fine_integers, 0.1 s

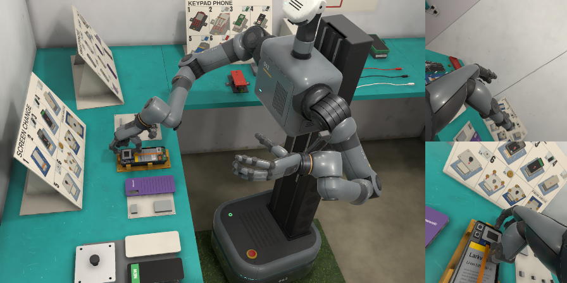R 629 -119 34, 3 2 -100, 93 -37 2, 18, tips 17 21 108, 26 68 109, 6 44 69, -13 41 62. L 392 318 380, 60 -79 10, -80 -60 -1, 96, tips 17 13 122, 29 -106 123, 6 -107 125, -18 -107 121. Base. Camera 855 1019 1164, -33 -66 -68, -92 39 7
62863,-11895,3438,25979,17559,564,1849,1667,2090,10816,2590,6816,10903,560,4361,6899,-1327,4098,6198,39239,31808,38017,15750,-7903,17402,9600,1685,1265,12195,2905,-10595,12350,560,-10687,12460,-1800,-10704,12098,0,0,0

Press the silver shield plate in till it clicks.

62852,-11765,3628,26031,17609,59,1706,1683,2199,10820,2572,6830,10899,560,4364,7367,-1328,4002,6512,39246,31814,38012,15748,-7905,17401,9600,1683,1261,12196,2905,-10594,12350,560,-10686,12460,-1800,-10705,12098,-4,-2,-1
